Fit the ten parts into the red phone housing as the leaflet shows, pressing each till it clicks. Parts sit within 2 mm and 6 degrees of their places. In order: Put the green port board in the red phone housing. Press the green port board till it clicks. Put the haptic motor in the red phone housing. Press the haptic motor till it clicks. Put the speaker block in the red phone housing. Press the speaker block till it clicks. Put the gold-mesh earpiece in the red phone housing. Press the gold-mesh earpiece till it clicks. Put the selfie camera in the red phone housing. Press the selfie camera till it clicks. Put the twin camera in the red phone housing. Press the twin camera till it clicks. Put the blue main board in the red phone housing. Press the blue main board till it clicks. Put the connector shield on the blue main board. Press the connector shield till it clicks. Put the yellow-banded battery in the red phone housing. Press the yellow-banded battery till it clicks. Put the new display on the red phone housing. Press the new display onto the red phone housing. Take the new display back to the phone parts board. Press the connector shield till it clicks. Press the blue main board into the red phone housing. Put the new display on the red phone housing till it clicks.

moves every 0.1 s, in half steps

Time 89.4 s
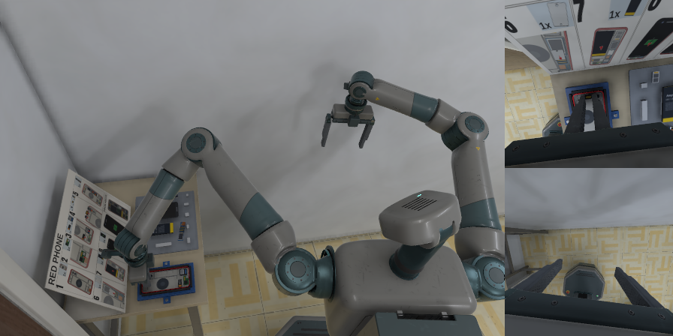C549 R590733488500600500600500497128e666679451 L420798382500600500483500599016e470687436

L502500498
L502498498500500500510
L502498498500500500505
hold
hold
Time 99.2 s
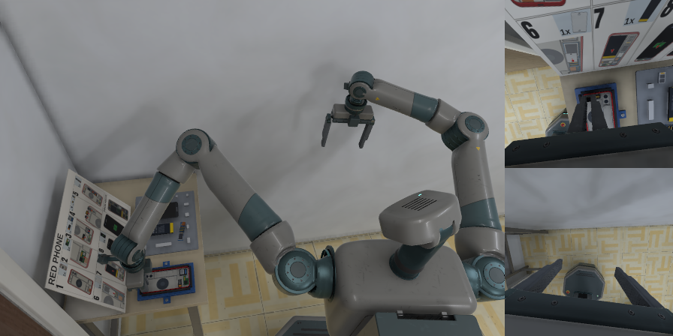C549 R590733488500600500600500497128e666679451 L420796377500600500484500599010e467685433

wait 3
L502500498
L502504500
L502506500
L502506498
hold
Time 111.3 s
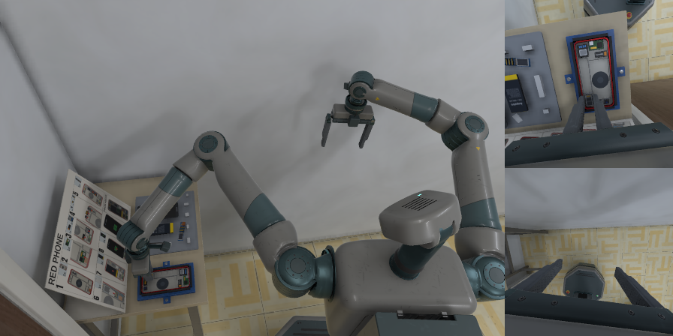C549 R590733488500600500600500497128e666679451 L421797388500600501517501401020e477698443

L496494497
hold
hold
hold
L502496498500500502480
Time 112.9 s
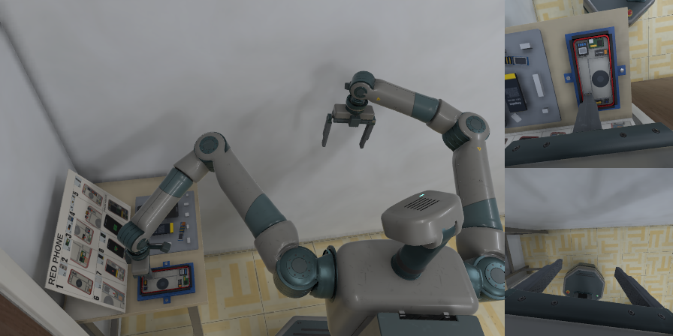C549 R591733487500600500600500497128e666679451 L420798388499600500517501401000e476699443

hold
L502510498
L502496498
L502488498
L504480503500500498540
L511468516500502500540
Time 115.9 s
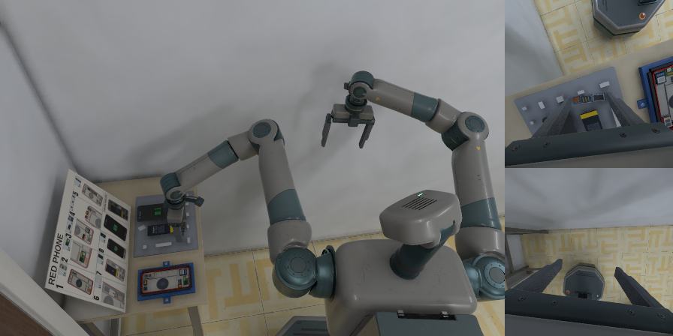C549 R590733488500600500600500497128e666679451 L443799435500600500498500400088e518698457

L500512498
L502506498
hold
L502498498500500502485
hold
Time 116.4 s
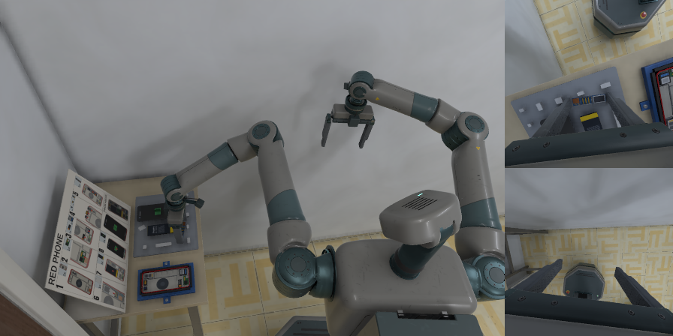C549 R590733488500600500600500497128e666679451 L443801435500600500498500400077e517699458

hold
hold
hold
L502488498
L502478498
L502470498
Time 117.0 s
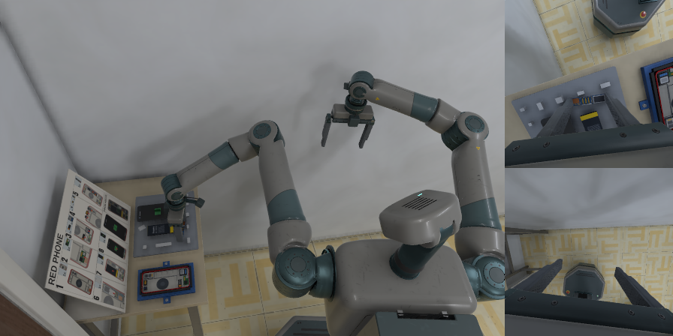C549 R590733488500600500600500497128e666679451 L443800435499600500498500400078e518699458

L501468494500502500500
L499464484500510500500
L495462471500524500500
L493468448500544500500
L490478429500562498500
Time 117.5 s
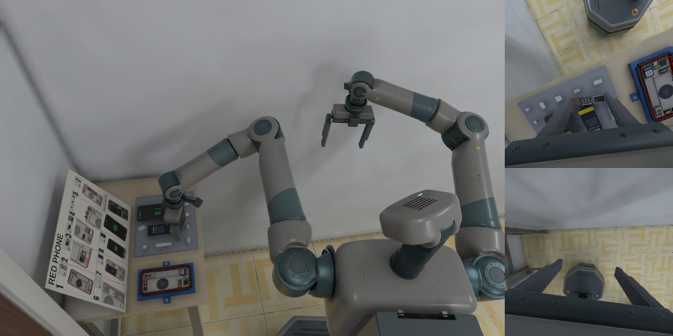C549 R590733488500600500600500497128e666679451 L442793431499600500486500401078e517694457

L485488410498578500500
L481494397498590500500e438490485
L483496389498596500500e430494482
L483498387500600500500
L483498389500598500500
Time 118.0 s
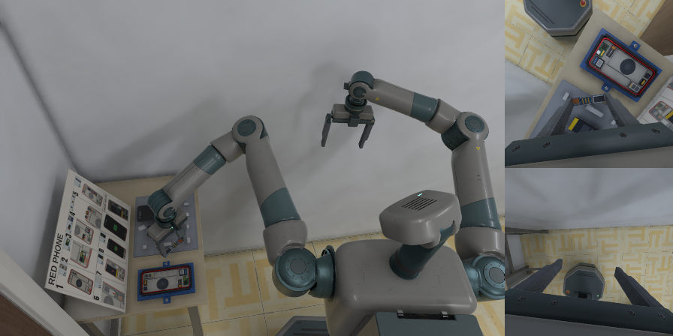C549 R590733488500600500600500497128e666679451 L439792410500600500430500429078e503691453

L484498394500596500500
L486502406498584502500
L489506423498568502500
L493512448498546502500
L496514467500528500500
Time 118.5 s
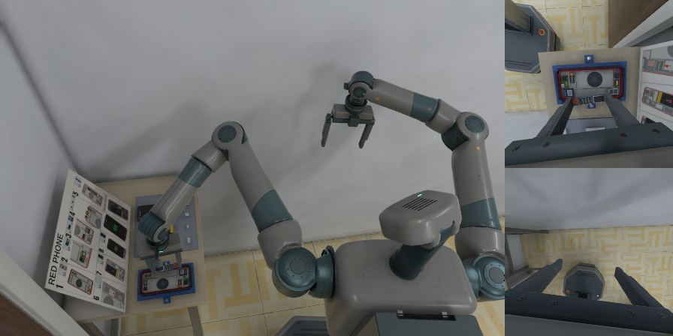C549 R590733488500600500600500497128e666679451 L436793392500600500403500478078e490694449

L499514482500514500500
L501512492
hold
hold
hold
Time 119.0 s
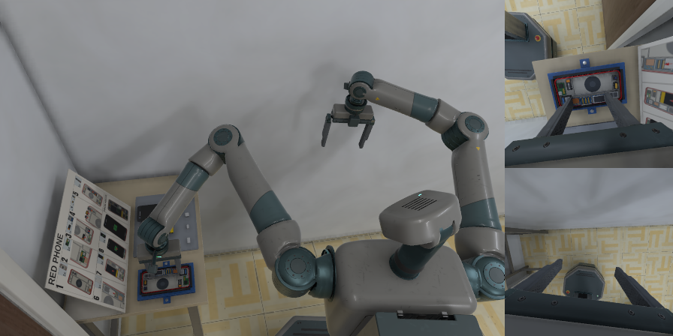C549 R590733488500600500600500497128e666679451 L435796390500600500401500484078e487696448

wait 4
L501502496
L501506496
L501508496
L500506498
L502504498
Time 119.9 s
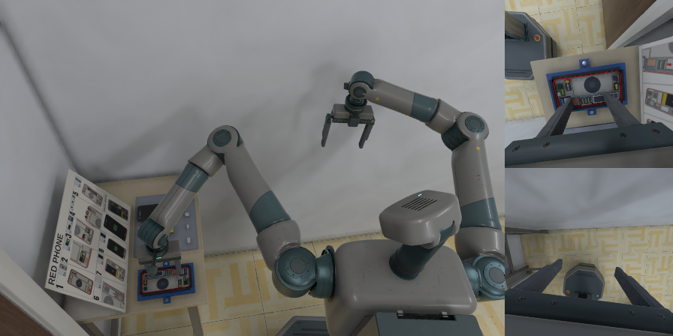C549 R590733488500600500600500497128e666679451 L435797390500600500401500484078e487697448

L502502498
hold
L503498496500500500510
L500498498500500500505
hold
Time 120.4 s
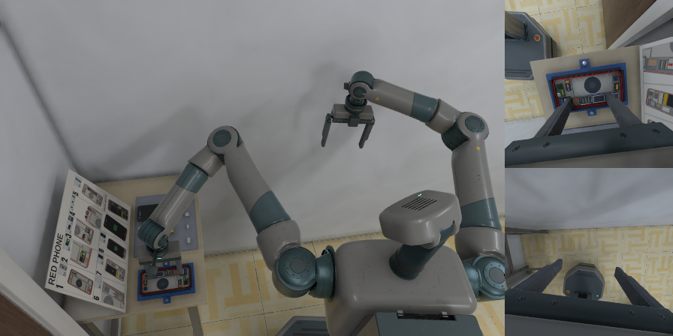C549 R590733488500600500600500497128e666679451 L435797390500600500401500484083e487697448

L500498498
hold
L502494498
L502492498
L498492498
L495494495
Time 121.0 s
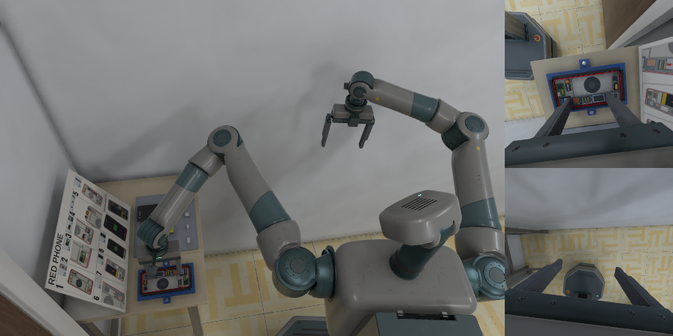C549 R590733488500600500600500497128e666679451 L435797390500600500401500484083e487697448

hold
hold
hold
L502496500500500500460
L502496500500500500460
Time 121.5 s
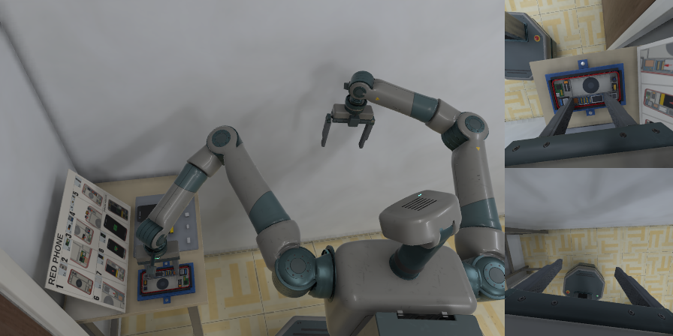C549 R590733488500600500600500497128e666679451 L434797390500600500401500483056e486697448

L502498498500500500460
L500498498502500500460
L500498498502500500465
hold
L502498498
L502504498
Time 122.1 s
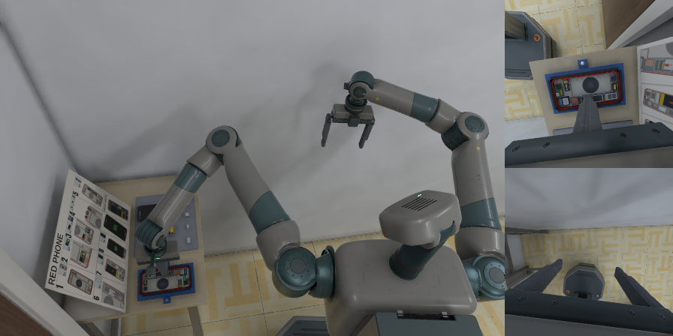C549 R590733488500600500600500497128e666679451 L434797390500600500401500483000e486696447

L502510498
L502516498
L502518498
L502524498
L502528498
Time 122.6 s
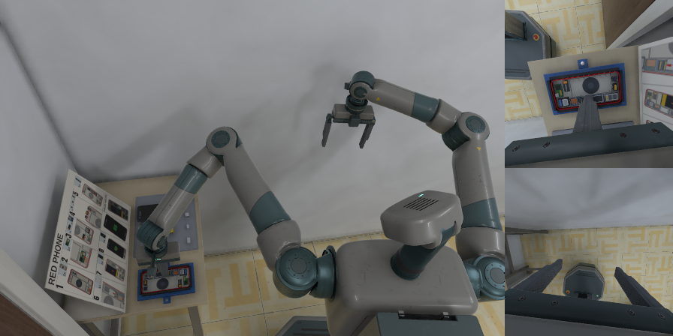C549 R591733487500600500600500497128e666679451 L434798390499600501401500483000e485697447

hold
hold
hold
L502512498
L502498498
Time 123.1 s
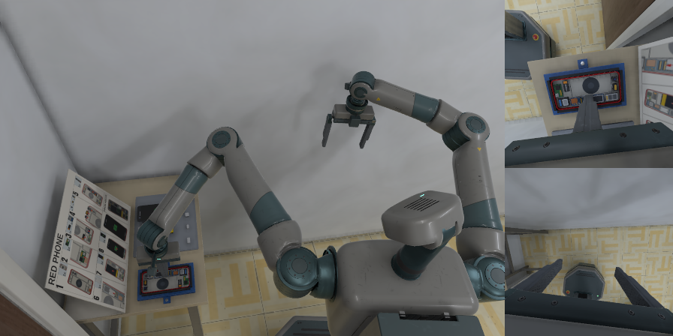C549 R591733487500600500600500497128e666680451 L434798390499600501401500483000e486698447

L502488498
L500480502500504500521
L492468511500510500500
L483462526500520502500
L465468547500536500500
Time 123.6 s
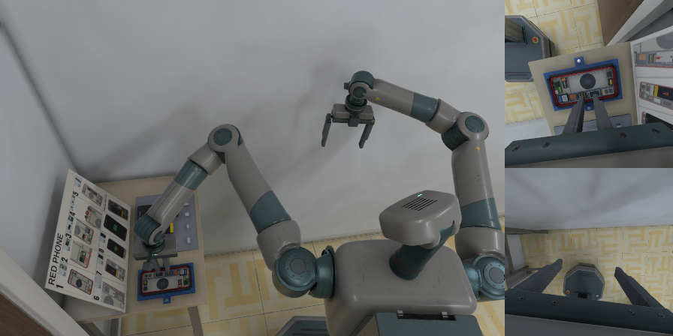C549 R591733487500600500600500497128e666679451 L432793392500600500400500491021e487695448

L449480568500550500500
L434490588500564500500
L426496601500572502500e504508503
L422496608500578502500
L420496610500580502500
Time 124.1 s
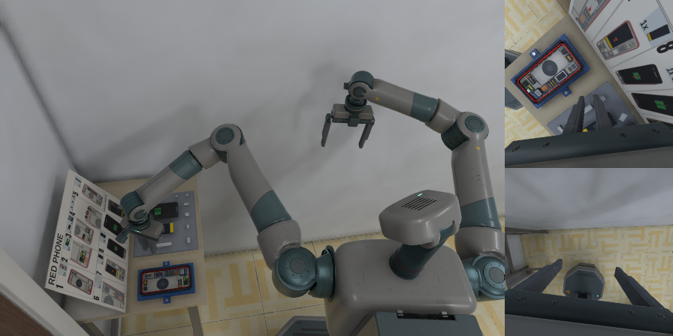C549 R590733488500600500600500497128e666679451 L417792412500600499408500538021e489695449

L420496608502578500500
L423500604502576500500
L432504590502566500500
L445512574502554502500
L463516550502538502500
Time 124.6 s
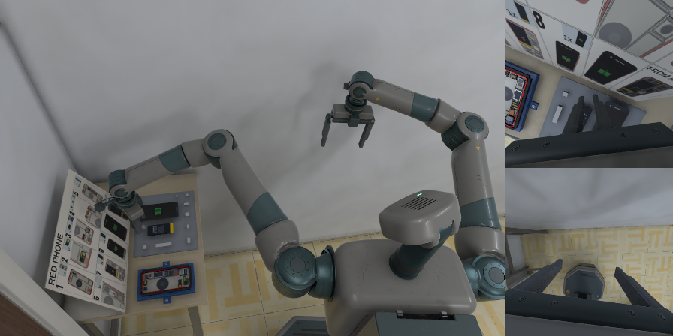C549 R590733488500600500600500497128e666679451 L403793432500600499437501577021e483699446

L479520529502522502500
L492520513
L497516504502504500500
hold
L500502498
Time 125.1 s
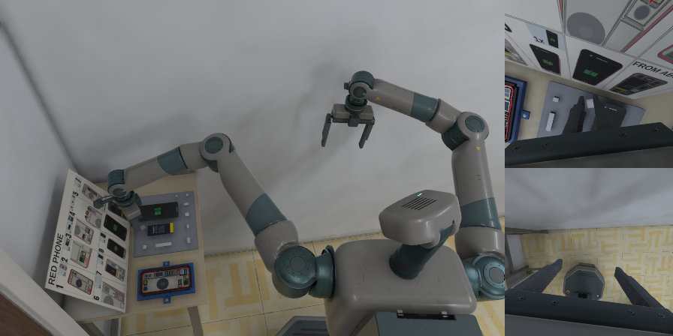C549 R590733488500600500600500497128e666679451 L401797435500600500443501582021e481703446

hold
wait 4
L506500501
L508504503
L511510504
L510516504
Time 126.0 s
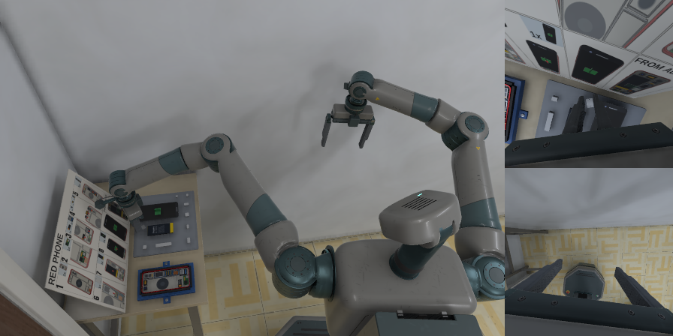C549 R590733488500600500600500497128e666679451 L402798435500600500442500582021e481703446

L508518501
L504518501
L502514498
hold
L502502498
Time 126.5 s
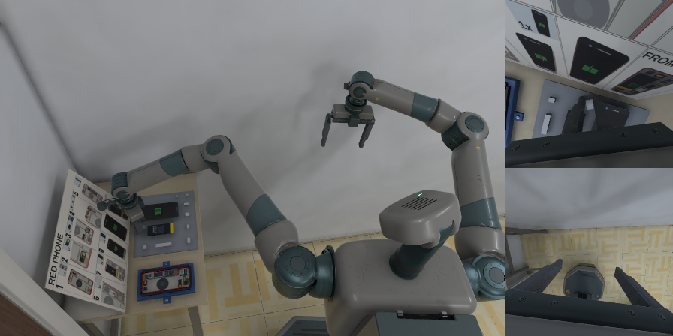C549 R590733488500600500600500497128e666679451 L402801436500600500443500582021e482705446

L502500498502500500497
hold
hold
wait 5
L502500498500504500500
L503498496500510500500
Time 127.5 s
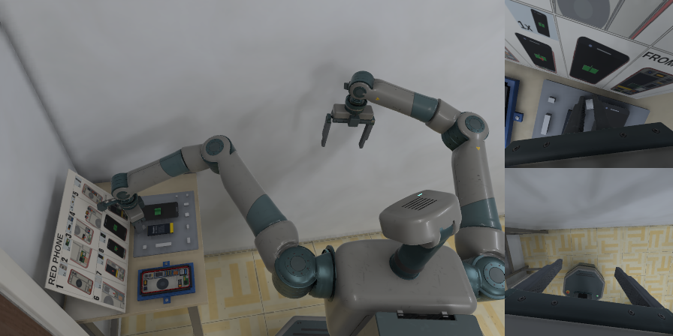C549 R590733488500600500600500497128e666679451 L402801436500600500443500582018e482705446

L503498496500520500500
L503498494500530500500
L503498494500538500500
L503498492500542500500
L503498492500542500500
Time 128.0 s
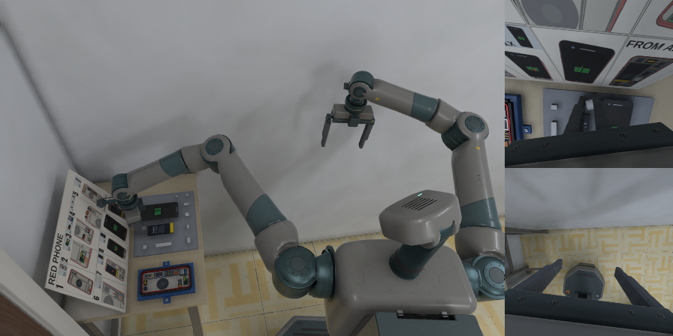C549 R590733488500600500600500497128e666679451 L402801435500600500464500593018e481705446

L503498492500542500500
L503498492500542500500
L503498494500544500500
L503498494500544500500
L503498494500542500500
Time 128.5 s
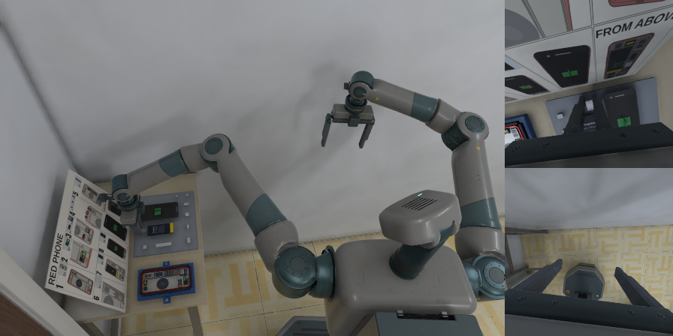C549 R590733488500600500600500497128e666679451 L403801434500600500495500600018e481703446

L501498492500542500500
L501498492500542500500
L500498488500536500500
L498498486500528500500
L499498482500518500500
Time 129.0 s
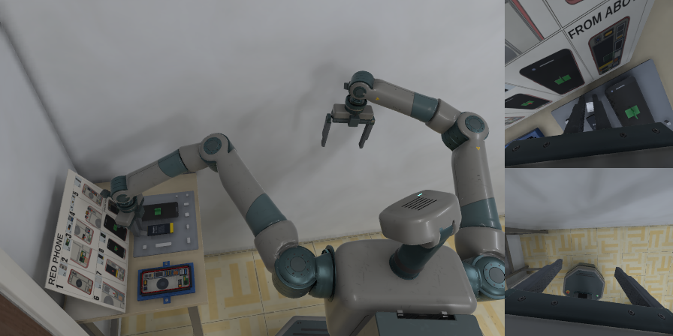C549 R590733488500600500600500497128e666679451 L402801432500600500521500598018e480702445

L499498484
L500498488
L499498494500500502505
L501498496
L501498496500500500500
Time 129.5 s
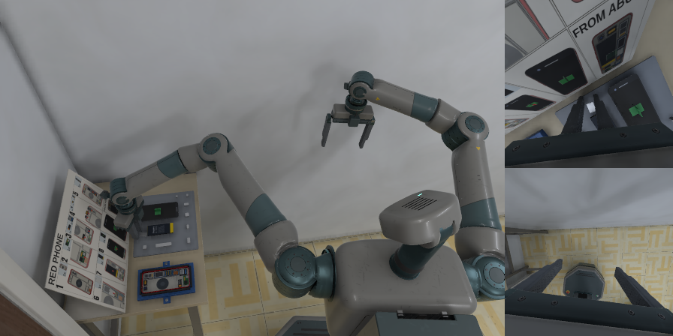C549 R591733488500600500600500497128e666679451 L402801431499600500523500597023e480702445

L502498498
hold
hold
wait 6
L502498498500486500500
L507498497500472500500
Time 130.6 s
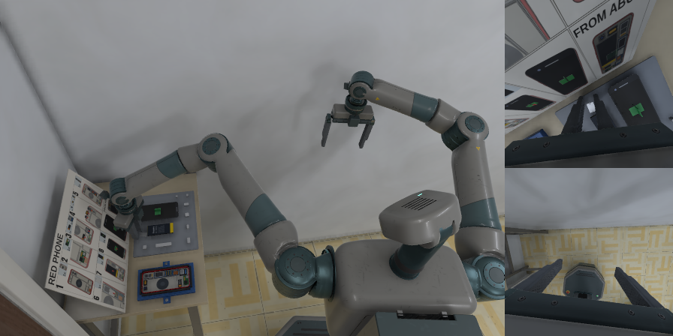C549 R590733488500600500600500497128e666679451 L402801431500600500522500598023e480702445

L511498496500464500500
L517498495500464500500
L521498496500474500500
L525498496
L521498498
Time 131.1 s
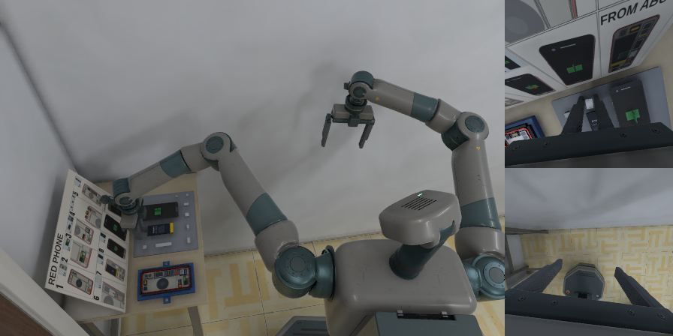C549 R590733488500600500600500497128e666679451 L405801430500600500501500600023e482702446

L517498497
hold
hold
hold
L502498498500500500495
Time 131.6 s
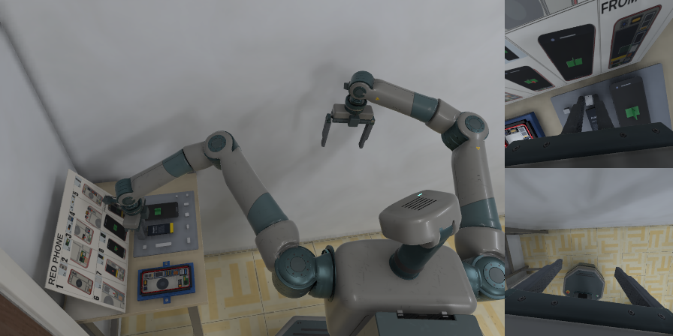C549 R590733488500600500600500497128e666679451 L407801430500600500500500600023e484701447

hold
hold
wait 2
L501498496500506500500
L501498492500512500500
L500498486500522500500
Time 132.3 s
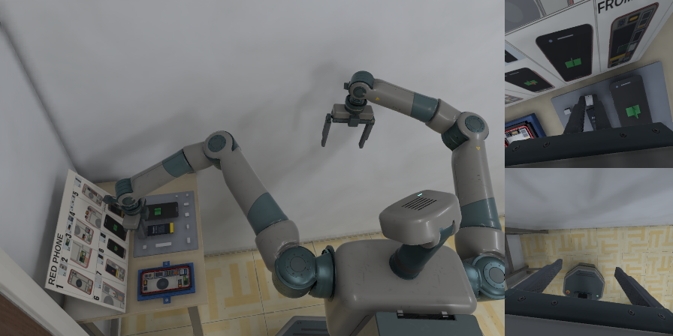C549 R590733488500600500600500497128e666679451 L407801430500600500504500600018e484701447

L500498480500530500500
L498498477500538500500
L498500477500544500500
L496498477500546500500
L496498477500540500500
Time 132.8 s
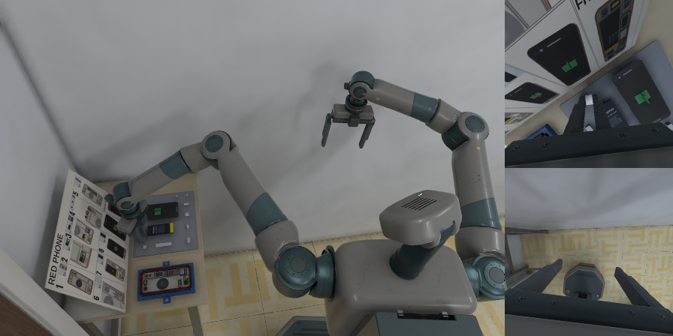C549 R591733488500600500600500497128e666679451 L406801426500600500533500595018e482700446

L492500476500518500500
L492498474500490500500
L492498474500470500500
L494498475500460500500
L496500475500456502500
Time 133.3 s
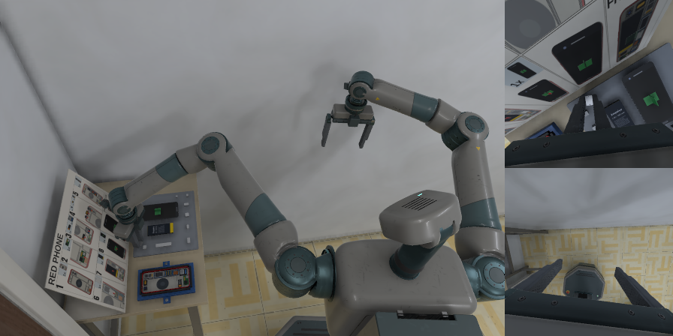C549 R590733488500600500600500497128e666679451 L404801421500600500522500597018e479700444

L498498475500454502500
L501498474500454500500
L499498473500456500500
L501498472500460500500
L504498468500466500500
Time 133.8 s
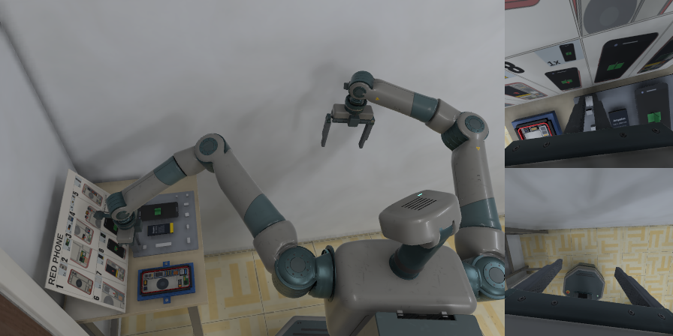C549 R590733488500600500600500497128e666679451 L404801416500600500491500600018e477701443

L506500465500478500500e493494495
L509500461e493494495
L508500467
L507500473
hold
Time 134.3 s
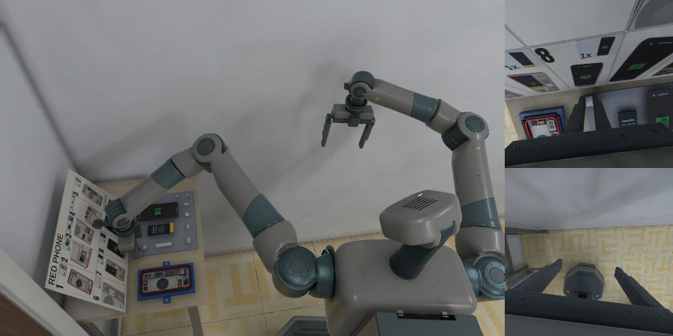C549 R591733488500600500600500497128e666679451 L405801410500600500484500599018e476699442

hold
hold
hold
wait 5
L501500496
L501500494
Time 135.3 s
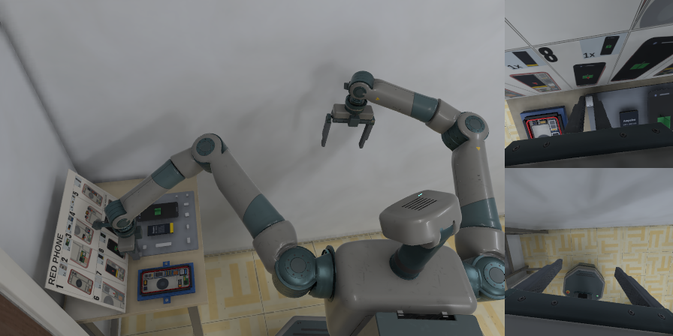C549 R590733488500600500600500497128e666679451 L405801409500600500484500599018e475699442

L502500490
L502500488500498500500
L502500490500494500500
L503500496500488500500
L502500498500478500500
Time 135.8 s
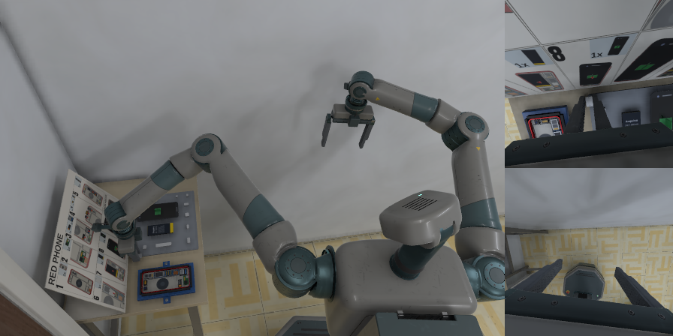C549 R590733487500600500600500497128e666679451 L405801408500600500481500598018e475699442

L502500498500468500500
L502500498500460500500
L501500496500456500500
L502500498500454500500
L502500498500454500500
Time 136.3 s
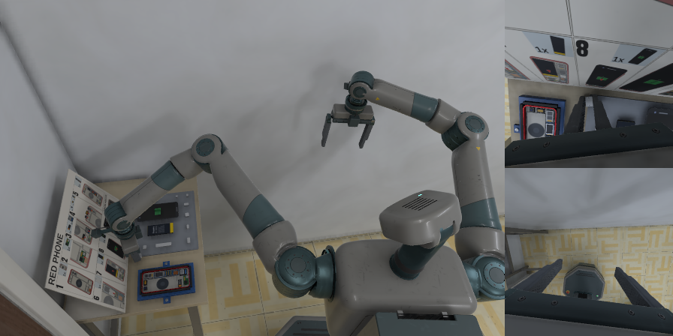C549 R590733488500600500600500497128e666679451 L405801407500600500455500589018e475700442

L502500498500452500500
L502500498500452500500
L503500496500452500500
L505500497500454500500
L505500497500454500500
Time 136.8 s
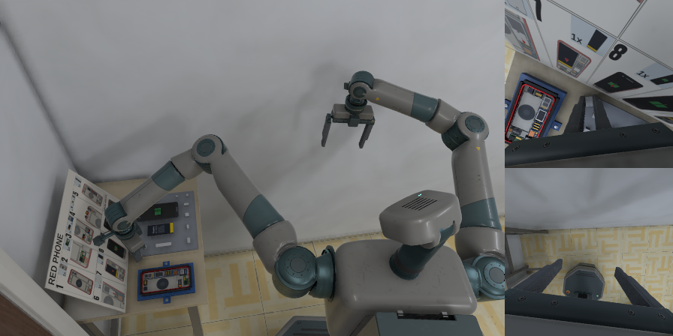C549 R590733488500600500600500497128e666679451 L406801407500600500427500569018e475701442

L504500499500454500500
L502500498500454500500
L502500498500454500500
L504500501500452500500
L504500501500452500500
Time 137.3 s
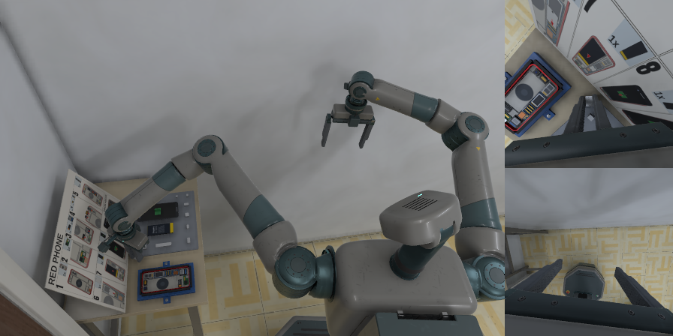C549 R590733487500600500600500497128e666679451 L406801406500600500409500541018e476702442

L504500501500452500500
L504500501500454500500
L502500498500454500500
L502500498500454500500
L502500498500454500500
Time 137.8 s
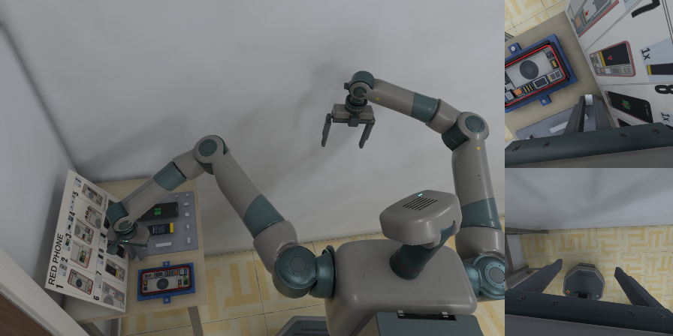C549 R591733488500600500600500497128e666679451 L407801407500600500400500508018e476702443

L502500498500456500500
L502500498500466500500
L502500498500476500500
L502500498500486500500
hold
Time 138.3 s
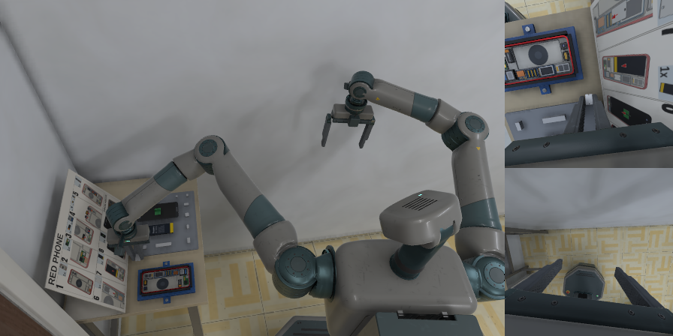C549 R590733488500600500600500497128e666679451 L407801407500600500401500485018e477703443

hold
hold
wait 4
L502500498500500500505
hold
L502500498
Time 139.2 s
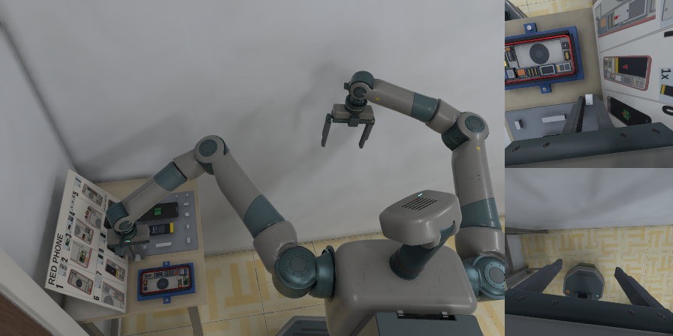C549 R590733488500600500600500497128e666679451 L407801407500600500401500483023e477703443

hold
L500498498
L500496498
L501496494
L502496488
L503496482
L503498482
L503500484
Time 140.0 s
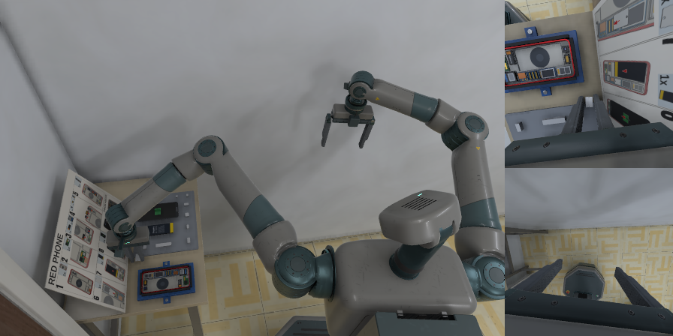C549 R590733488500600500600500497128e666679451 L407801405500600500401500483023e476702443

L504502490
hold
hold
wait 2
L500498498500500500497
L500498498500500500497
